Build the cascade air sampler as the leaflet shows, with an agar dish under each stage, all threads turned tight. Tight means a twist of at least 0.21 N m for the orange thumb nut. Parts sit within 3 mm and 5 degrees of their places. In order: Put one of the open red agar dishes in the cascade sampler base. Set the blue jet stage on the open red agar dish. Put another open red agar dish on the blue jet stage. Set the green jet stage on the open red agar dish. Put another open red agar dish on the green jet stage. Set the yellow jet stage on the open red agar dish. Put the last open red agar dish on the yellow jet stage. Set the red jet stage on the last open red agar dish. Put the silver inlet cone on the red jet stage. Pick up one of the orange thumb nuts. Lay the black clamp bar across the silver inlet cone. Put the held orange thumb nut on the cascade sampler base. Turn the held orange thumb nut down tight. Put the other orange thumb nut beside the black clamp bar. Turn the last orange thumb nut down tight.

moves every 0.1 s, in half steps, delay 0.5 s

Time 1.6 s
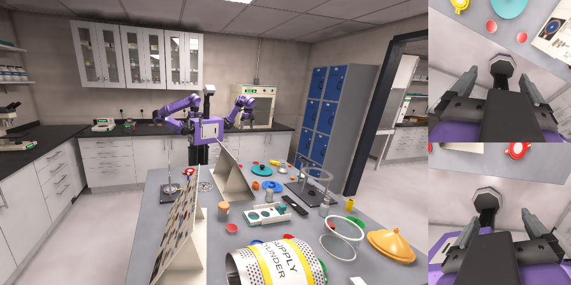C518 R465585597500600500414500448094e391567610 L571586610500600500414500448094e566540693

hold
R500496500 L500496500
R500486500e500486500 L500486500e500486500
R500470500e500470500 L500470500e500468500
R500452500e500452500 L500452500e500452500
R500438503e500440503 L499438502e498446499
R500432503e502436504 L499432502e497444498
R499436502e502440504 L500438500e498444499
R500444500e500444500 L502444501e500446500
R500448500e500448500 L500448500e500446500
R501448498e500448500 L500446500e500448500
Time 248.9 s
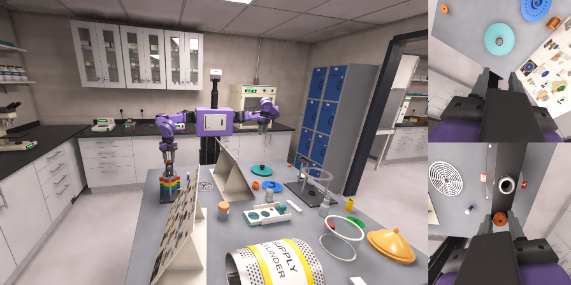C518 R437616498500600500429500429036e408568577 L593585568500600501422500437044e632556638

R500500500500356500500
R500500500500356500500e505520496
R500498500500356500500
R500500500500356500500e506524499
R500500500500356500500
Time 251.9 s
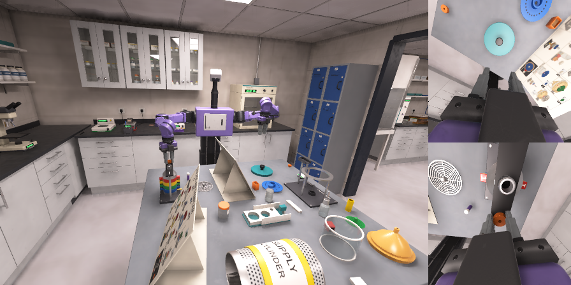C518 R437617498500600500408500462027e408567577 L593585568500600501422500437044e632556638

R502500501500644500500
R502500501500644500500e503486500
R502500501500644500500
R502500501500636500500
R500500500500596500500
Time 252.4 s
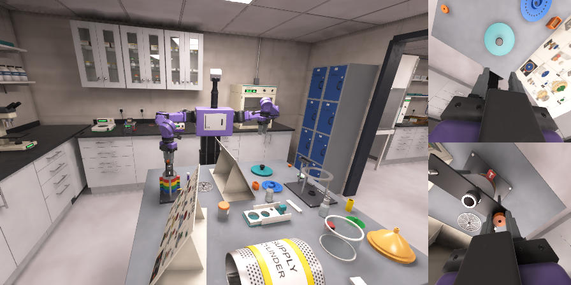C518 R437617498500600500421500561027e408563577 L593585568500600501422500437044e632556638

R500500500500552500500
hold
hold
hold
R502500501500454500510e496510502
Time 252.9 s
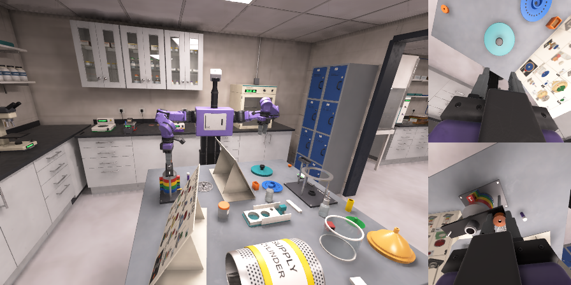C518 R437617498500600500507500600027e409559577 L593585568500600501422500437044e632556638

R502500501500406500509
R499500502500370500500e494524498
R497500500500358500500
R500500500500358500500
R500500500500356500500e497520500
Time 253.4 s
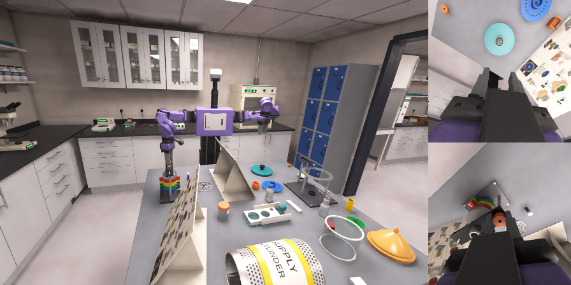C518 R437617498500600500511500599036e409558577 L593585568500600501422500437044e632556638

R500500500500356500500
R499500502500356500500e497526498
R500500500500358500500
R500500500500358500500
R500500500500358500500e500518500
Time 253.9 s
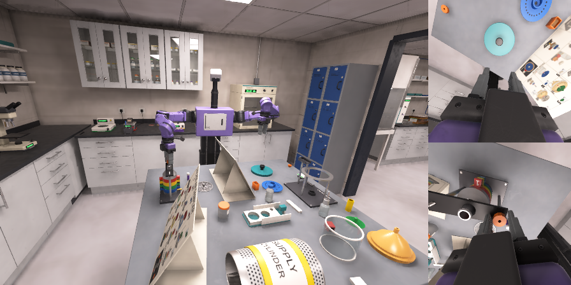C518 R437617498500600500423500563036e408562577 L593585568500600501422500437044e632556638

R500500500500356500500
R500500500500356500500e501524498
R500500500500356500500
R500500500500356500500
R500500500500356500500e501518498
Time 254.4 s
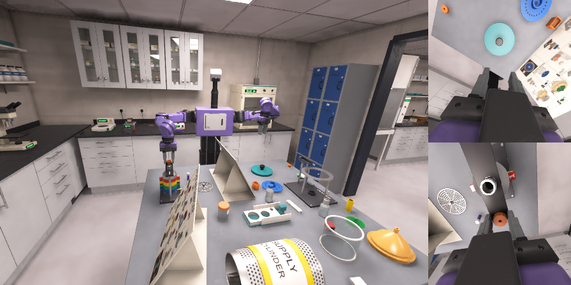C518 R437617498500600500406500465036e407566577 L593585568500600501422500437044e632556638

R500500500500358500500
R500500500500358500500e504522498 Le501500498
R500500500500358500500
R500500500500356500500
R500500500500356500500e504522501
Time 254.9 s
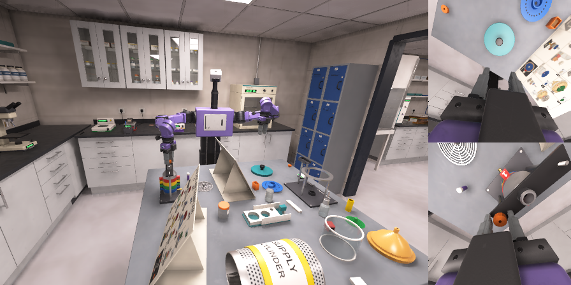C518 R437617498500600500484500401036e408570577 L593585568500600501422500437044e632556638

R500500500500356500500
R500500500500356500500
R500500500500356500500e504520501
R500500500500358500500
R499500502500372500500
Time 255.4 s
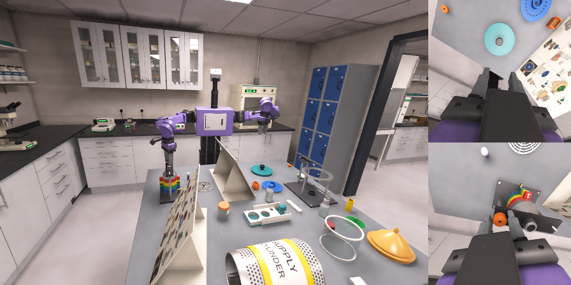C518 R437617498500600500577500436036e409574576 L593585568500600501422500437044e632556637

R500500500500450500500e502508501
R500500500500540500487
R500500500500610500500
R502500501500636500500e496482499
R502500501500642500500
